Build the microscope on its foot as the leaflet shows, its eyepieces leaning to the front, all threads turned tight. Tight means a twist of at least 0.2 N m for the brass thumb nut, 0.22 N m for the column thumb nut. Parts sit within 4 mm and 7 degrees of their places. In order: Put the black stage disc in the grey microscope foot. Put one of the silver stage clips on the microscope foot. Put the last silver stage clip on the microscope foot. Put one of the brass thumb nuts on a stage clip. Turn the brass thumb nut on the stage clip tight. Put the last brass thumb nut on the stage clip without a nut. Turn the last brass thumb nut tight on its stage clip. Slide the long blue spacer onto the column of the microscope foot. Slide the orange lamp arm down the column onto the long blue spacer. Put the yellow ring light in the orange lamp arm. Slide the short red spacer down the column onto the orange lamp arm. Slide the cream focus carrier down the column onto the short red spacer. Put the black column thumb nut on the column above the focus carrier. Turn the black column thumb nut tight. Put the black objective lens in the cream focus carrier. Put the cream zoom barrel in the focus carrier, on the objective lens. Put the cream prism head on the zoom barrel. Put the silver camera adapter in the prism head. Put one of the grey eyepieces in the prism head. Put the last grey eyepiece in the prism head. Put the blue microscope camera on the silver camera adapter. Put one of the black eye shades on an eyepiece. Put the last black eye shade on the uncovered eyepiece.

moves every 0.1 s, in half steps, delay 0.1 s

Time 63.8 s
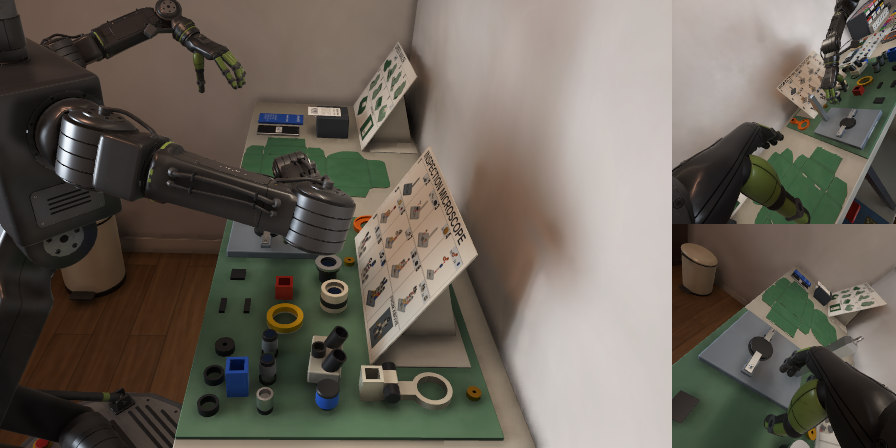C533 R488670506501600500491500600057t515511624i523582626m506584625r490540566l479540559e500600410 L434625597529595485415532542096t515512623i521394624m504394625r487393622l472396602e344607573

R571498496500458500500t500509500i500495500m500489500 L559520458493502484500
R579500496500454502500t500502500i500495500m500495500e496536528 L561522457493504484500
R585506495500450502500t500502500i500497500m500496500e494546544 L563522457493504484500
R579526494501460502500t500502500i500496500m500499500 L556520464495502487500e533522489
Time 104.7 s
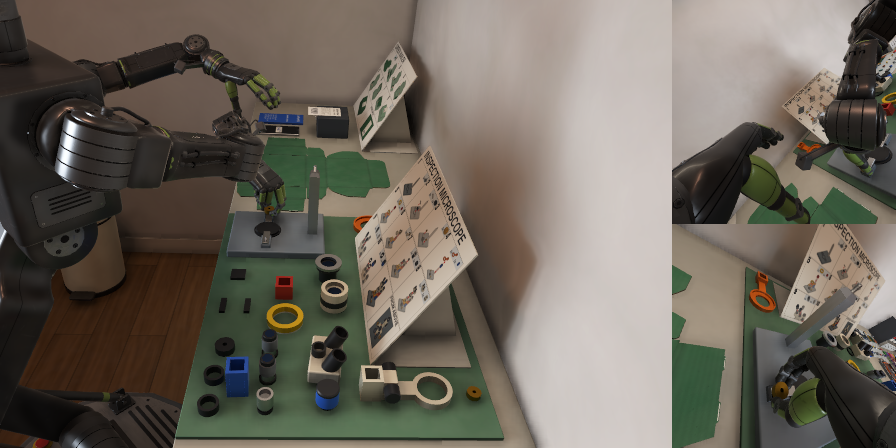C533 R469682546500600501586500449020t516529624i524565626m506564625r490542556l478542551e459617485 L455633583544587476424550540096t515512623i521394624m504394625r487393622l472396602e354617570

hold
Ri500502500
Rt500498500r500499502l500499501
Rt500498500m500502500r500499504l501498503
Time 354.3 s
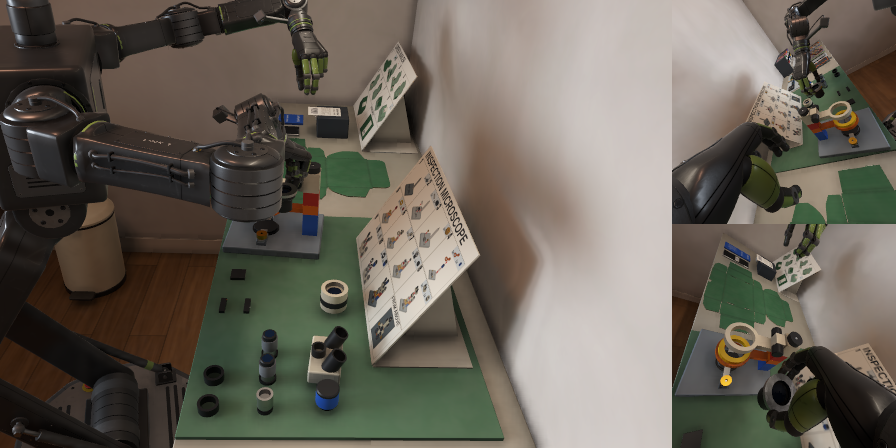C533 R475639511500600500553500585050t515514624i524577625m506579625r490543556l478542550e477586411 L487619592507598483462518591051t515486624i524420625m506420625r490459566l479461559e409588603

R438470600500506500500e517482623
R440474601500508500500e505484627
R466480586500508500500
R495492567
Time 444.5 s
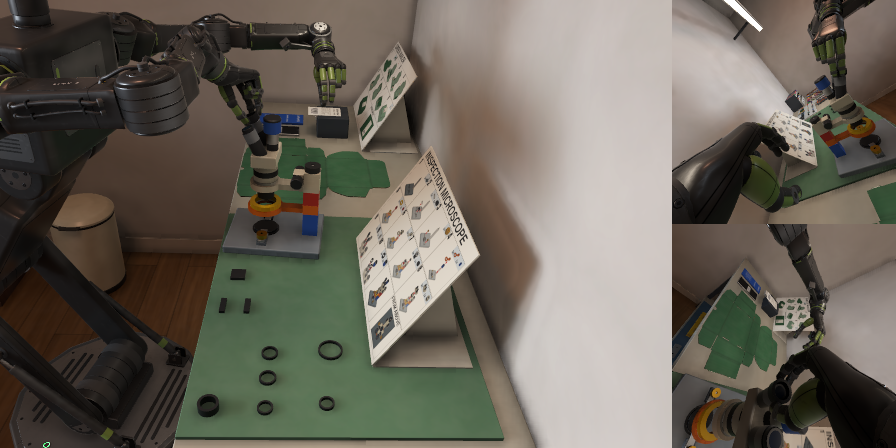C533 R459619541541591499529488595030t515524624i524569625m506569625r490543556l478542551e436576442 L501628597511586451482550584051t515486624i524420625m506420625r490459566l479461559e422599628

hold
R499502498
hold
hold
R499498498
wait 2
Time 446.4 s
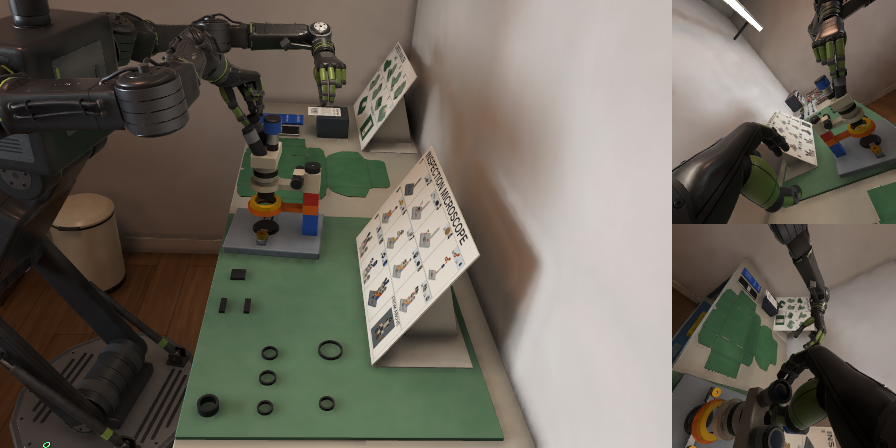C533 R459619541541591499529488595040t515520624i523574625m506574625r490543556l478542551e436576442 L501628597511586451482550584051t515486624i524420625m506420625r490459566l479461559e422599628

R496496499r500497505l501498506
Rt500498500r500499506l500499504
hold
Rr500500504l500500502
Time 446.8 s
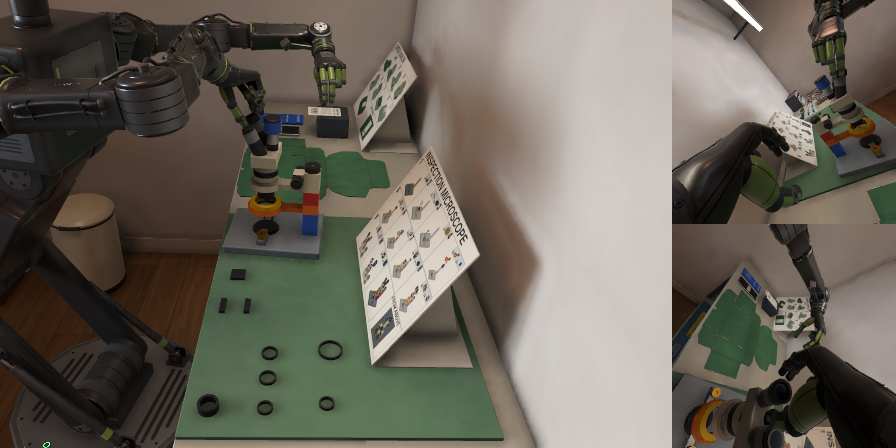C533 R459619541541591499529488595051t515514624i523579625m506580625r490541563l478540556e436576442 L501628597511586451482550584051t515486624i524420625m506420625r490459566l479461559e422599628

R490484498
R480466497r500500502
R463460491l500500502
R444468477501500502500
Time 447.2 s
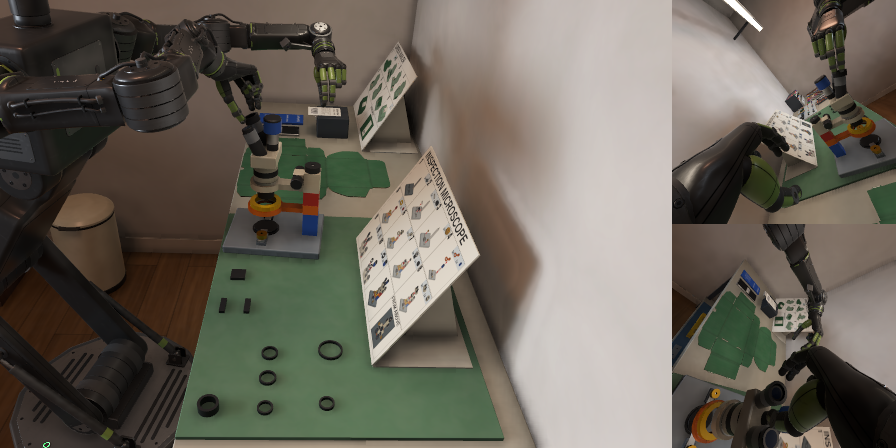C533 R454613540541591499529488595051t515514624i523579625m506580625r490541566l478540559e435573441 L501628597511586451482551584051t515486624i524420625m506420625r490459566l479461559e422599628

R445482444502504509500l501500501
R463498405501506515500l501499501
R479506380499508520500e465510387
R484510373501508523500e451514382
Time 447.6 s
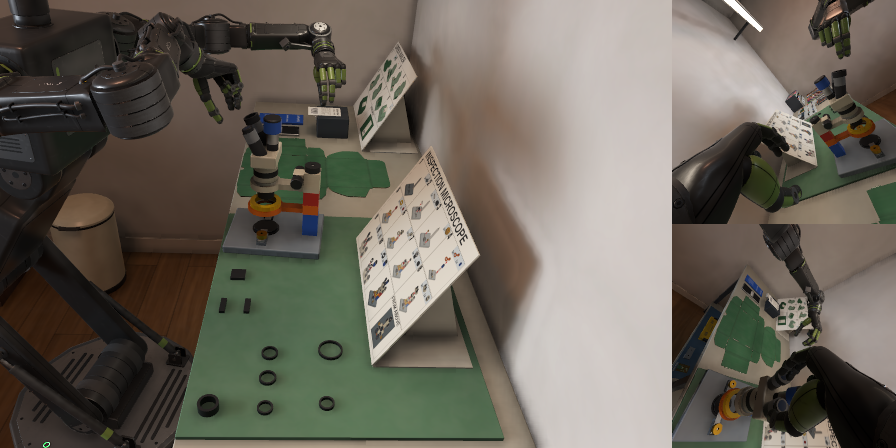C533 R446613520531595498535490593051t515514624i523579625m506580625r490541566l479539560e430573425 L501628597511586451482551584051t515486624i524420625m506420625r490459566l479461559e422599628

R486508374501508523500e439520381
R486508374501508521500e427524389
R486510374501508521500e416528394
R486510374501508521500e406526402
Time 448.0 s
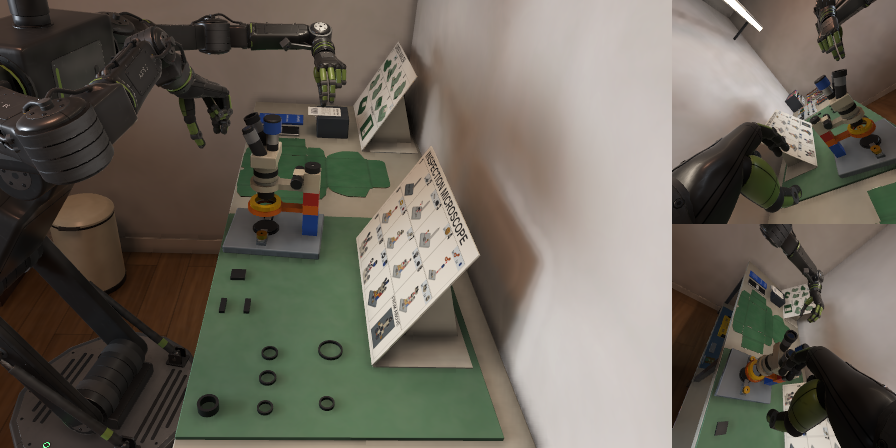C533 R443615497518598498541494591051t515514624i523579625m506580625r490541566l479539560e414578400 L501628597511586451482551584051t515486624i524420625m506420625r490459566l479461559e422599628

R488516374501506521500e401528415
R492524375502506519500e396528427
R501538379501506515500
R508550387502504511500
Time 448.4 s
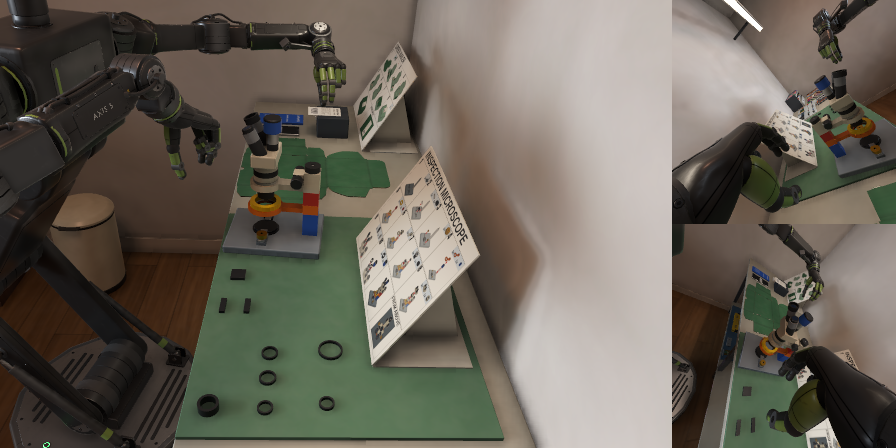C533 R442622468504600500546498589051t515514624i523579625m506580625r490541566l479539560e392584384 L501628597511586451482551584051t515486624i524420625m506420625r490459566l479461559e423599628

R512564394500502508500
R517572399
R520576404500500502500
R522578406
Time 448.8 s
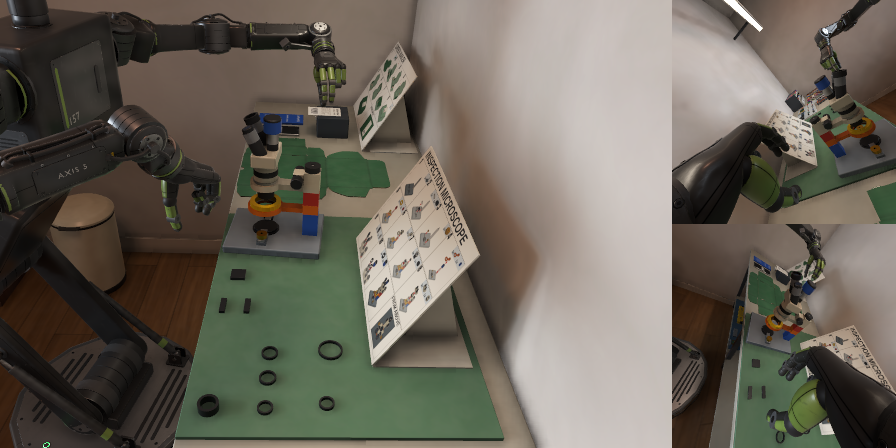C533 R445636449501600500547499588051t515514624i523579625m506580625r490541566l479539560e377591379 L501628597511586451482550584051t515486624i524420625m506420625r490459566l479461559e423599628

R522580406
R522580406
R522578406500500500500
R522576406
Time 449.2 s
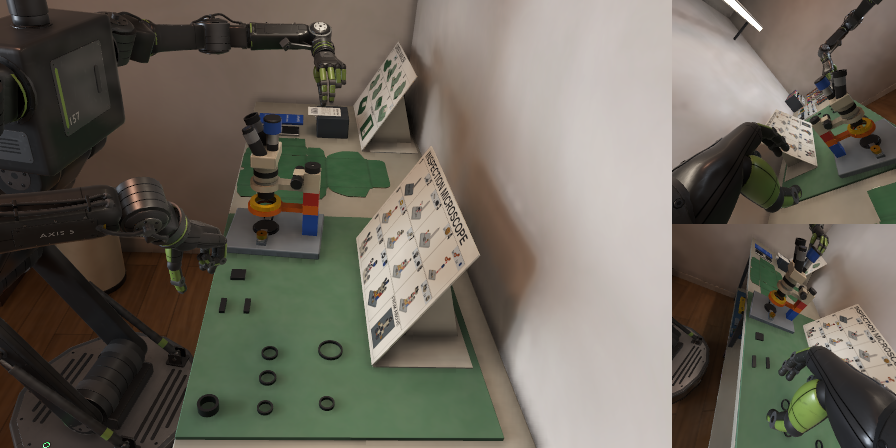C533 R451655426500600501547499588051t515514624i523579625m506580625r490541566l479539560e372595378 L501628597511586451482550584051t515486624i524420625m506420625r490459566l479461559e423599628

R523576409
R523578409e519522506
R520576414e529522509
R519574420500500500500
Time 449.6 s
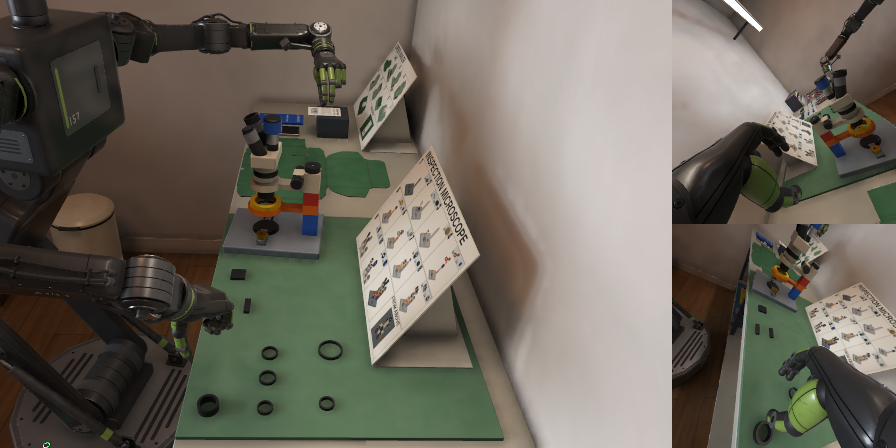C533 R456672407500600501547499588051t515514624i523579625m506580625r490541566l479539560e376600379 L501628597511586451482550584051t515486624i524420625m506420625r490459566l479461559e423599628

R514566442
R505554468498500500500
R501532488
R499510496
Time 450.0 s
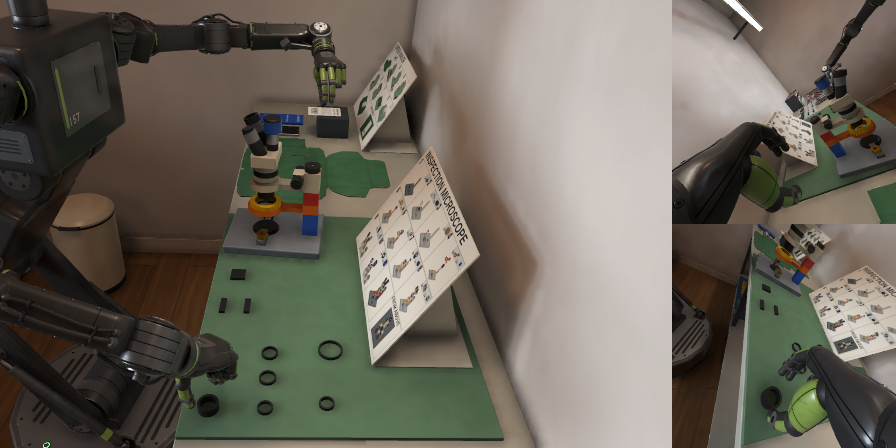C533 R457682400500600500547500588051t515514624i523579625m506580625r490541566l479539560e380605381 L501628597511586451482550584051t515486624i524420625m506420625r490459566l479461559e423599628

hold
hold
R500502500
R502516499
R506532499
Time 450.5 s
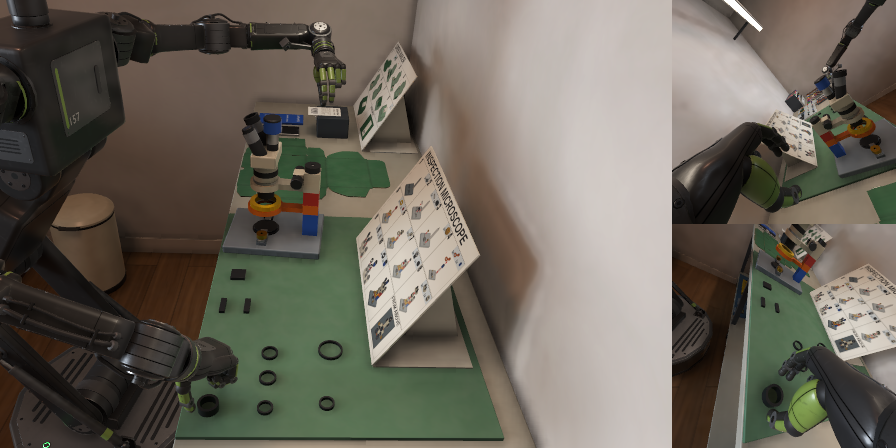C533 R458684400500600500547500588051t515514624i523579625m506580625r490541566l479539560e381606382 L501628597511586451482550584051t515486624i524420625m506420625r490459566l479461559e423599628

R504534501500500498500
R500530500
R498516500
R498504500
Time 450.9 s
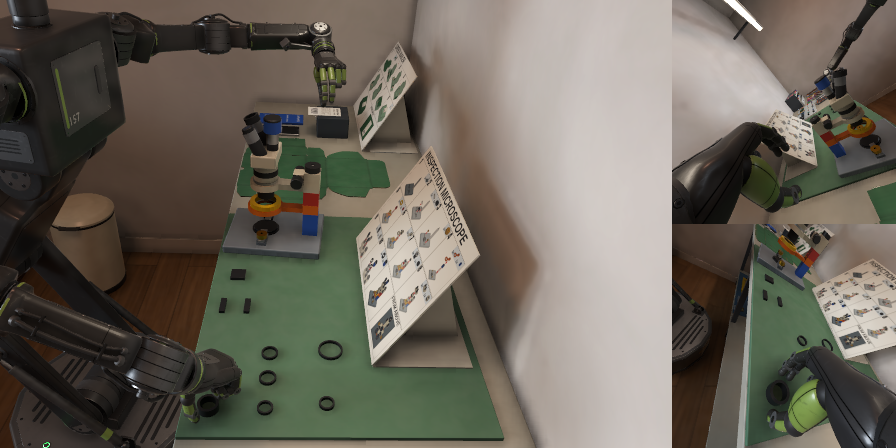C533 R458690400501600500547500588051t515514624i523579625m506580625r490541566l479539560e383610383 L501628597511586451482550584051t515486624i524420625m506420625r490459566l479461559e423599628

hold
Rt500506500i500494500m500495500
Rt500512500i500488500m500488500
Ri500488500
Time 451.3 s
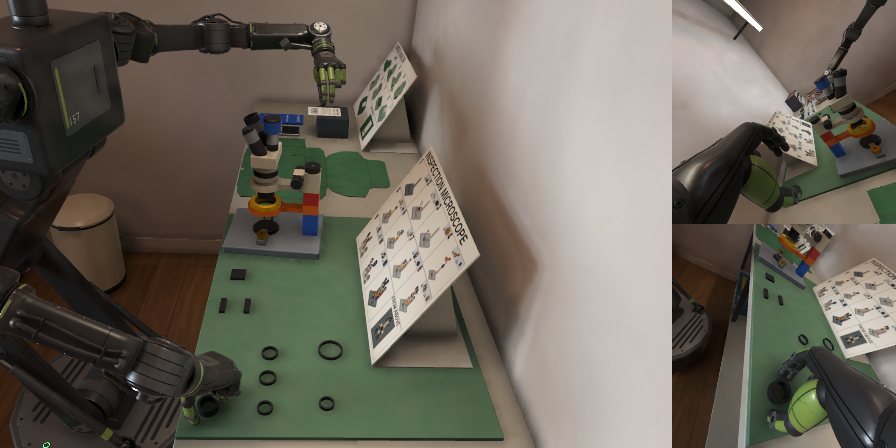C533 R458690400501600500547500588043t515516624i523574625m506575625r490541566l479539560e383610383 L501628597511586451482550584051t515486624i524420625m506420625r490459566l479461559e423599628

Rt500511500i500490500m500489500
Rt500510500m500495500
Rt500502500i500499500m500501500
Rt501506498i500498499m500500499r500500499l500500499
Rt501510497i499496498m500497498r500500497l500500497
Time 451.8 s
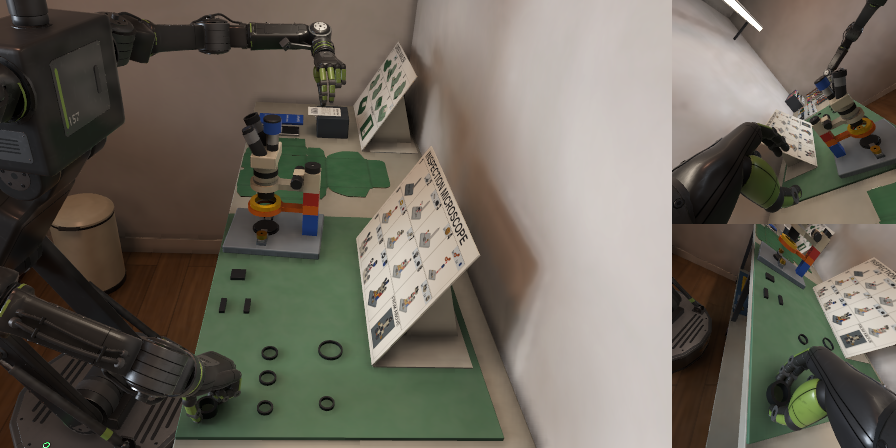C533 R458690400501600500547500588032t515520625i524567626m506568625r490540566l479539560e383610383 L501628597511586451482550584051t515486624i524420625m506420625r490459566l479461559e423599628

Rt501513497m500495498l501500497
Ri499494499m500495499r500500497
Rr500500497l501501497
Rt501512498
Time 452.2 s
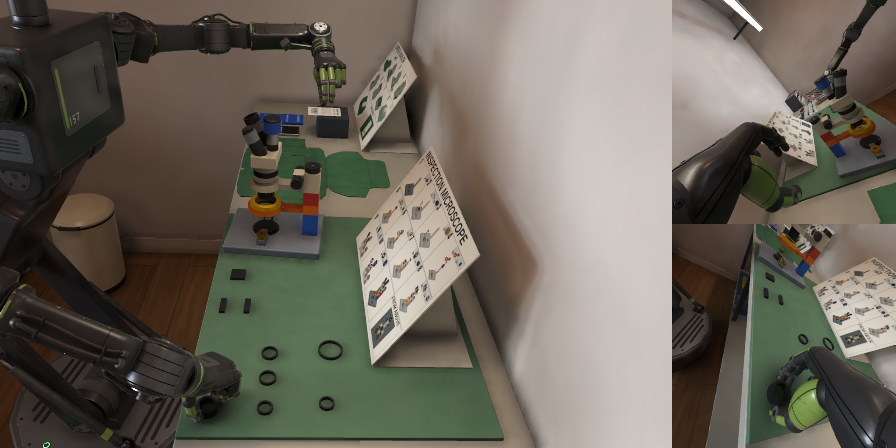C533 R458690400501600500547500588030t515522624i523566625m507566625r491540562l479539556e383610383 L501628597511586451482550584051t515486624i524420625m506420625r490459566l479461559e423599628

Rr500500497
R498496501r499500497l500500498
R498474501
R499450504r500501497l500500498
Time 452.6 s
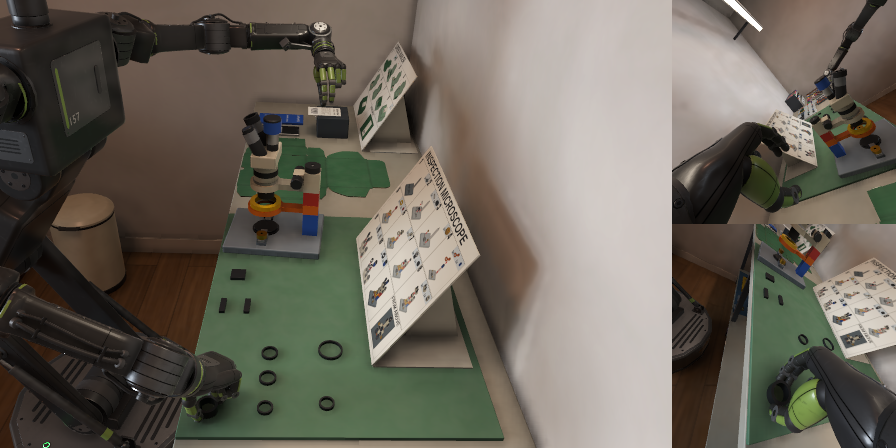C533 R458690400501600500547500588030t515522624i523566626m507566625r490540559l479540554e382609383 L501628597511586451482550584051t515486624i524420625m506420625r490459566l479461559e423599628

R498434518500502498500e483464486
R497430540501504496500
R494428568501506494500r499501499l500501499
R493426591502508492500
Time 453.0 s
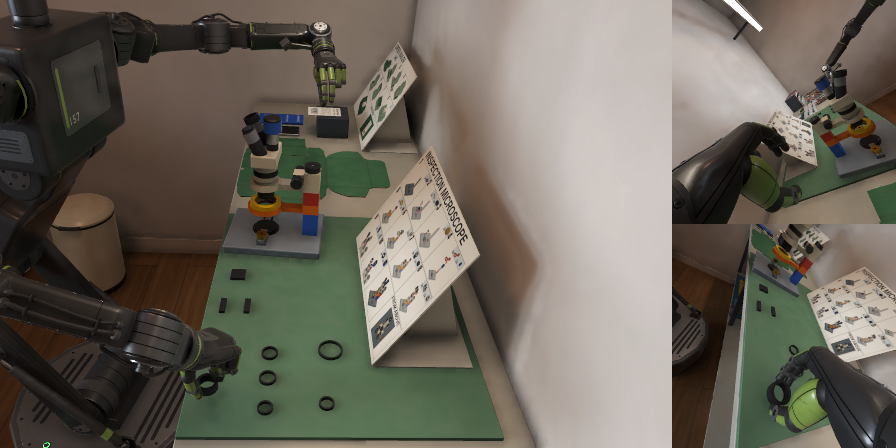C533 R458674409503600500549498587030t515522624i523567626m507566625r490541557l479540552e377602380 L501628597511586451482550584051t515486624i524420625m506420625r490459566l479461559e423599628

R493426601502508490500
R492428605503508488500r500502499l500501499
R491432609503508488500
R493436609504510491500e516484502
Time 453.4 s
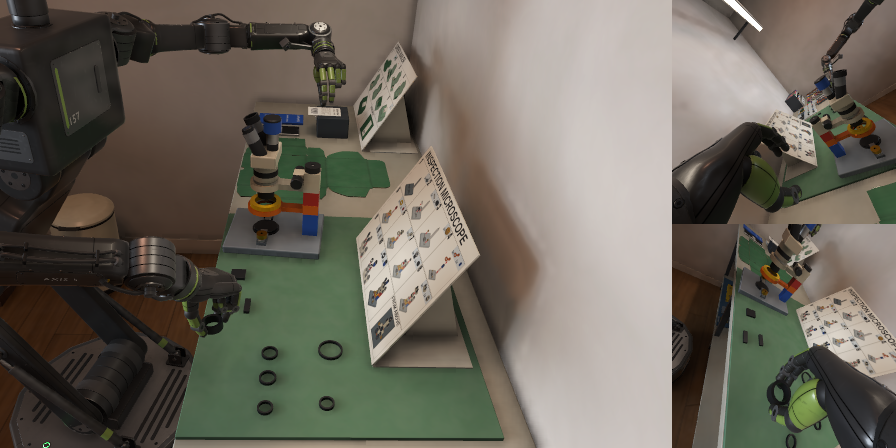C533 R457659431511599501554493584030t515522624i523567626m507566625r490543556l478541551e374597378 L501628597511586451482550584051t515486624i524420625m506420625r490459566l479461559e423599628

R493438611504510491500e528484504
R493440611503510488500
R492440613503510488500
R493440611503510488500
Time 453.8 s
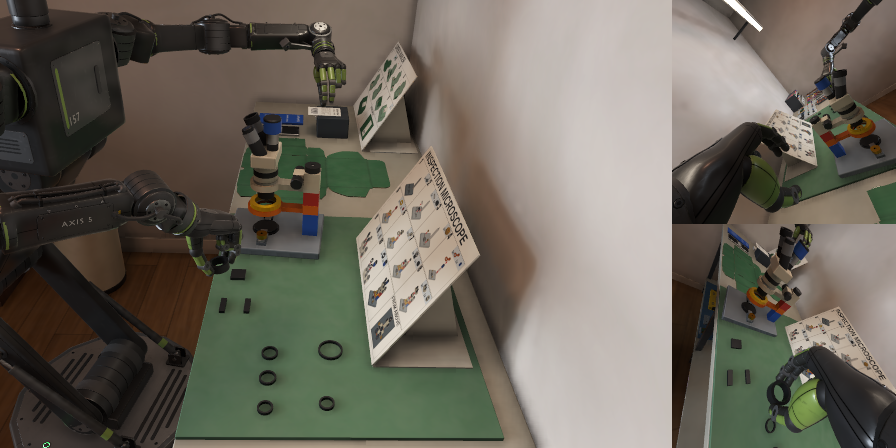C533 R457648453518598502558488581030t515522624i523567626m507566625r490543556l478542551e382595380 L501628597511586451482550584051t515486624i524420625m506420625r490459566l479461559e423599628

R493440611503510488500
R493440611503510488500
R493440611503510488500
R493440611503510488500e608492574
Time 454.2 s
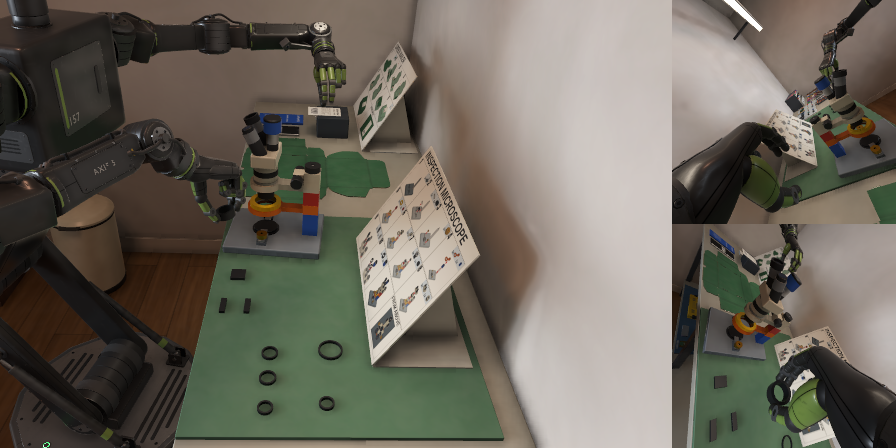C533 R456634480528596501562481576030t515522624i523567626m507566625r490543556l478542551e401596389 L501628597511586451482550584051t515486624i524420625m506420625r490459566l479461559e423599628

R492440613503510488500e611482589
R492440613501510488500
R490440613500510490500
R491442611500510490500
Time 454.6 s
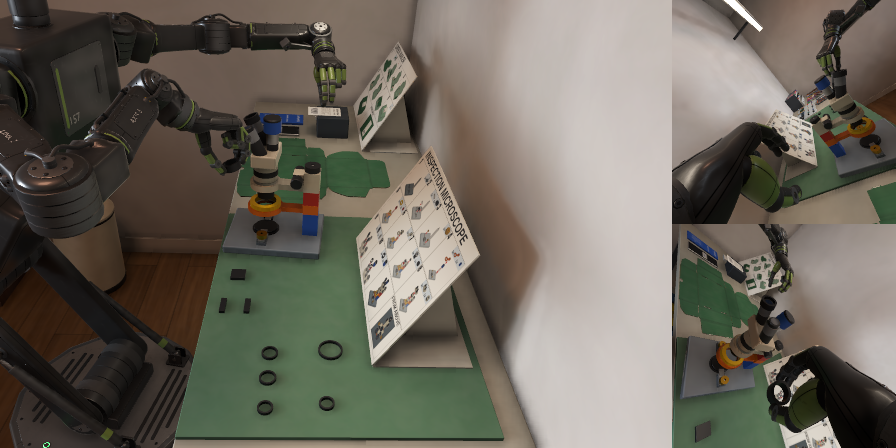C533 R455623502535594500565476572030t515522624i523567626m507566625r490543556l478542551e424591411 L501628597511586451482550584051t515486624i524420625m506420625r490459566l479461559e423599628

R494448607503510488500
R496460598502508490500e547464616
R503486568500504492500
R508508537
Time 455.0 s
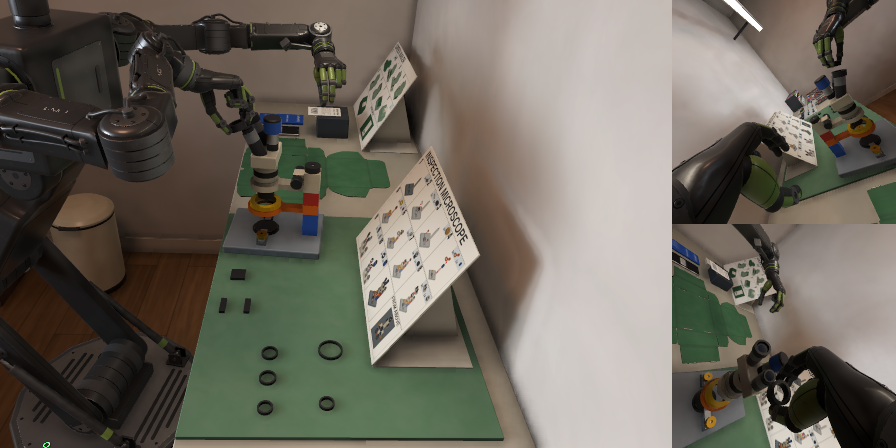C533 R455613524541591498568471567030t515522624i523567626m507566625r490543556l478542551e435585434 L501628597511586451482550584051t515486624i524420625m506420625r490459566l479461559e422599628

R507510512500502498500
hold
hold
hold
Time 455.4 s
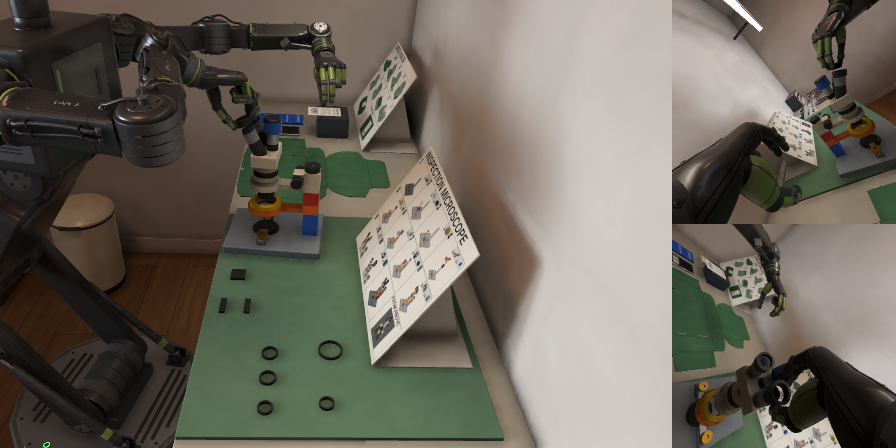C533 R457615527542591497569470567030t515522624i523567626m507566625r490543556l478542551e436586437 L501628597511586451482550584051t515486624i524420625m506420625r490459566l479461559e422599628

R496500499
R498502500502498499500
R500502500505498497500
R500504498
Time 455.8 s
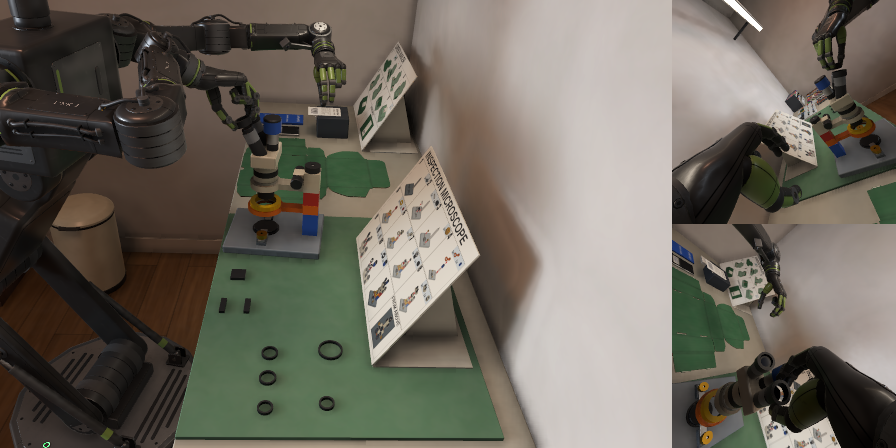C533 R457616527543590498568469567030t515522624i523567626m507566625r490543556l478542551e436587436 L501628597511586451482551584051t515486624i524420625m506420625r490459566l479461559e422599628

R500506498502500499500
R500506498
R502506499
R502508499
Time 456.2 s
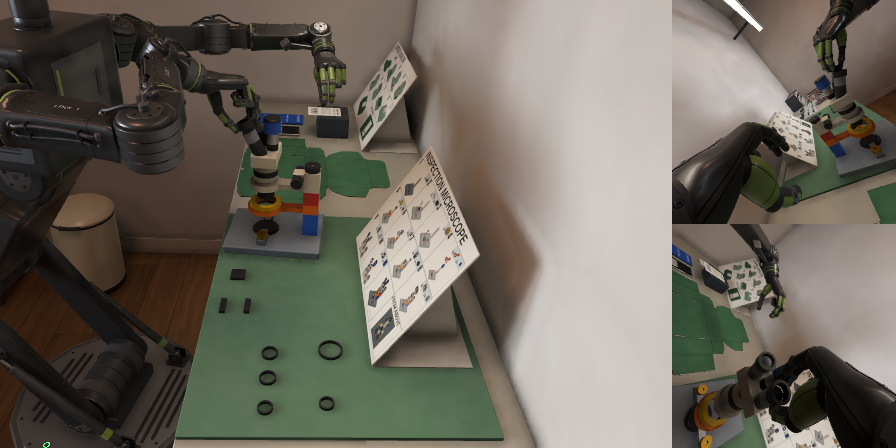C533 R457617527543590500567468566030t515522624i523567626m507566625r490543556l478542551e436588436 L501628597511586451482550584051t515486624i524420625m506420625r490459566l479461559e422599628

R500508498
R500506498
R500506498
hold
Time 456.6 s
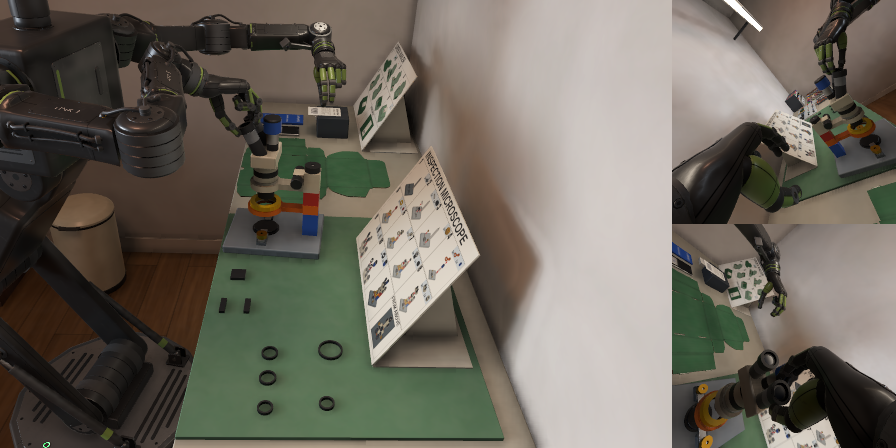C533 R458619527543590500567468566030t515522624i523567626m507566625r490543556l478542551e435590435 L501628597511586451482550584051t515486624i524420625m506420625r490459566l479461559e422599628

hold
Rt500508499i500495499m500496499
Rt500503500i500498500m500499500
Rt500499500i500501500m500501500
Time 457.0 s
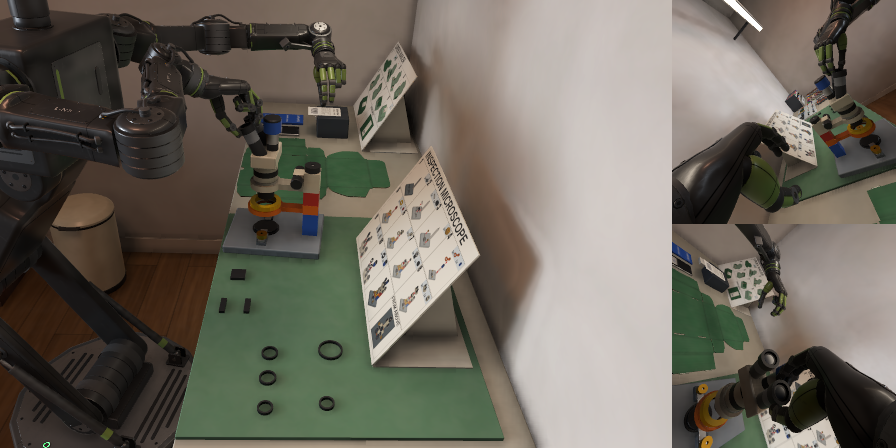C533 R458619528544590500567468566031t515521624i524567626m507567625r490543556l478542551e435590435 L501628597511586451482550584051t515486624i524420625m506420625r490459566l479461559e423599628

Rt500497500i500503500m500503500
Rt500495500i500505500m500505500
Rt501491500i500512500m500512500r500498504l500499504
R499498498t501496500i500510500m500509500r500499503l500499503
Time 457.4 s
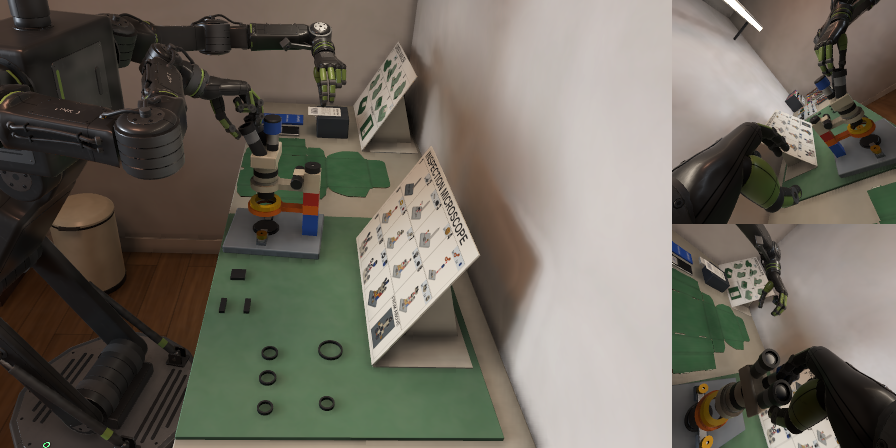C533 R458620528543590500567468566046t515515625i524575626m507575625r490542558l478541553e435590435 L501628597511586451482550584051t515486624i524420625m506420625r490459566l479461559e422599628

Ri500506500r500498507l501498506
Rt500501500r500499504l500500503
Rr500500504l500500503
R496494499r500500502l500500502
